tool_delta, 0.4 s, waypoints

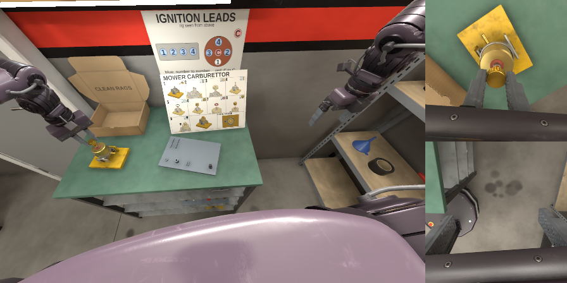R 404 364 344, 0 100 0, 98 0 18, 110. L -502 477 335, 1 100 0, -63 0 -77, 25. Base. Camera 632, 0 82 57, 100 0 0

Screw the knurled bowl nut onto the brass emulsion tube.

R500500500500500500500 L500502500500500500476 B500500500
